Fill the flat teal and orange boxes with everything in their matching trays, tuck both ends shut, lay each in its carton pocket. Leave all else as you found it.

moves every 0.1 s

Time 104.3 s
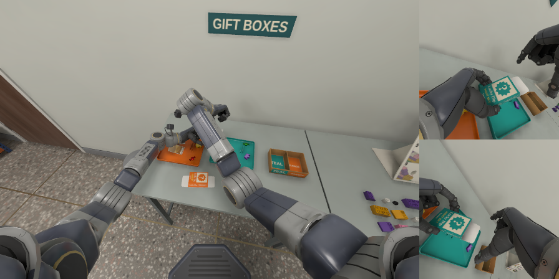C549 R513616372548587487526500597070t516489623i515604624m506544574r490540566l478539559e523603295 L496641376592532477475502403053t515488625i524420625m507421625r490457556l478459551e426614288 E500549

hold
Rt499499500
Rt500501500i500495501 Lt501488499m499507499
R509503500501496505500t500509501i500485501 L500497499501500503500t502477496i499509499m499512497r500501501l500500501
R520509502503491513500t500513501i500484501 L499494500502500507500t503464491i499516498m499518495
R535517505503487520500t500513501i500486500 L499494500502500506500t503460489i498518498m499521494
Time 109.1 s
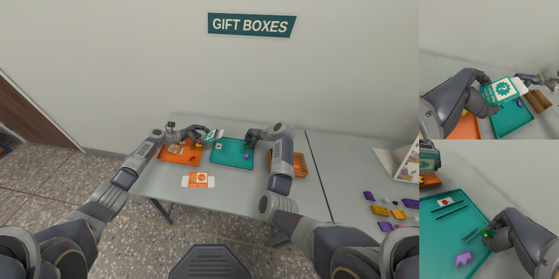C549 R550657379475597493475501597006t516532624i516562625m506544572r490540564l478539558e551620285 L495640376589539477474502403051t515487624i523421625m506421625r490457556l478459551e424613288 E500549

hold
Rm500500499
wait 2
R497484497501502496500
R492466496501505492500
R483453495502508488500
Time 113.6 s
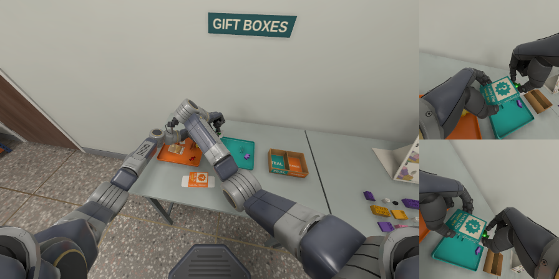C549 R509626372548587487526500597010t515529624i516565625m506544571r490540563l479539557e523604293 L496640376589539477474502403051t515487624i523421625m506421625r490457556l478459551e424613288 E500549

Rt500494500i500506500m500500502r500500501l500500501
Rr500500502l500500502
Rt500497500i499503500m500500502
Rm500500502
Rr500500501
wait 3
R501499499
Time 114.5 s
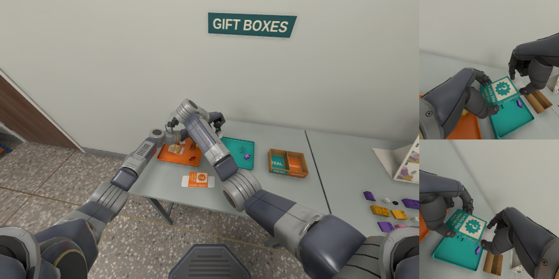C549 R509626372548587487526500597018t515524624i515570625m506544574r490540566l479539559e523604293 L496640376589539477474502403051t515487624i523421625m506421625r490457556l478459551e424613288 E500549

R502497499
R503494498
R506489498
R508485497
R509480496
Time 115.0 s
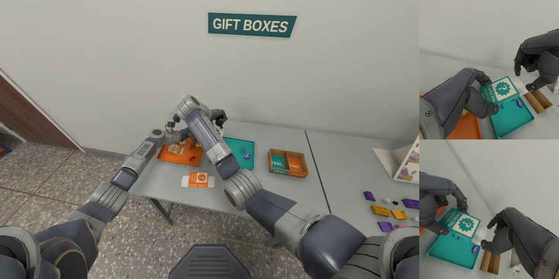C549 R511621372547587487526500597018t515524624i515570625m506544574r490540566l479539559e523604294 L496640376589539477474502403051t515487624i523421625m506421625r490457556l478459551e424613288 E500549

R509479496
R506486498
R503495499
hold
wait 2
Rt500496501i500505501
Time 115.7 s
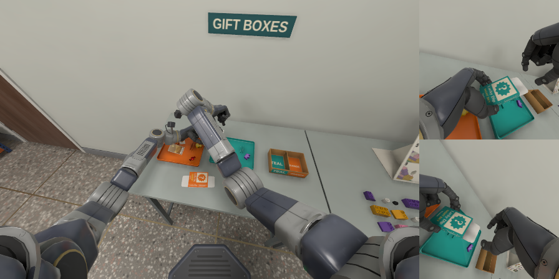C549 R513616371547587487526500597019t515524624i515571625m506544574r490540566l479539559e524604295 L496640376589539477474502403051t515487624i523421625m506421625r490457556l478459551e424613288 E500549

Rt500485502i500517502
Rt500473501i500528500
Rt500471498i500528497
Rt500479496
Rt500489497
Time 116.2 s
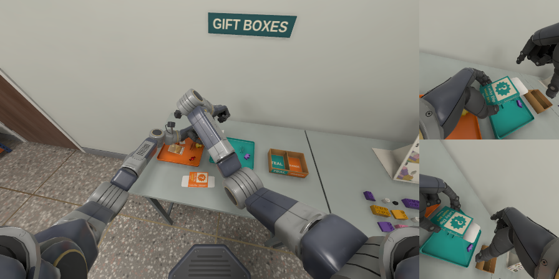C549 R513616371548587487526500597068t515491624i515604624m506544574r490540566l479539559e524604295 L496640376589539477474502403051t515487624i523421625m506421625r490457556l478459551e424613288 E500549

hold
hold
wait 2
R502504501502499507500t500510501i500496501 L496498504500491499500
R503510503504499515500t500516501i500488501 L490497511499481498500
R505517505505499521500t500516498i500488501 L484499517500474497500
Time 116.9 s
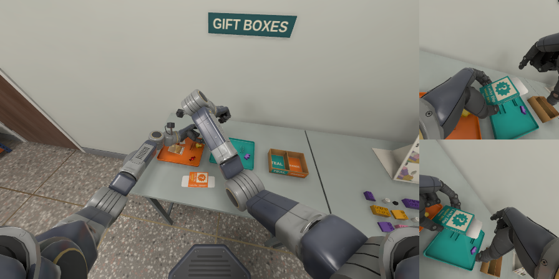C549 R513619372538592490525500597060t515497624i515599625m506544574r490540566l479539559e526606293 L493639379592537489488502401051t515487624i523421625m506421625r490457556l478459551e423616283 E500549

R506525507506498524500t500513492i500487495 L482502520500472496500
R507532508507498525500t501513483i500488487 L485504517500475496500e503511485
R506536509507498525500i501488483 L491504511501481498500
R506541509506499525500t500509491i501490488 L496503505501489499500
R506544507505499523500t500504497i501497495
